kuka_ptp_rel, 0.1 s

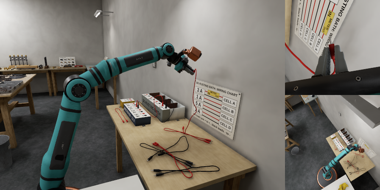R joints 4 13 63 -20 51 71, 934 -125 451, 76 -32 -57, 65 46 60, 10. Camera 76 -890 619, 51 81 -28, 85 -53 1

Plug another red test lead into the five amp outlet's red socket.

PTP_REL {A1 -0.36, A2 0.06, A3 -2.04, A4 -2.94, A5 -0.89, A6 -4.14}
GRIP(0.0)
